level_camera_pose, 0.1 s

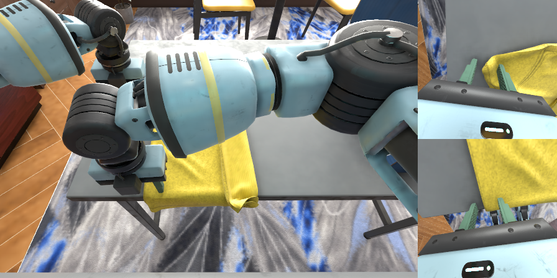R -128 398 163, 1 100 1, 100 -1 6, 46. L -212 399 412, -1 100 0, 100 1 6, 46. Base. Head 0 54. Camera 415, 0 81 58, 100 0 0
R468600291501600501600499506046 L447600353499600500600501506046 B500500500 E500500

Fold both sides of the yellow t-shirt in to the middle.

E500499
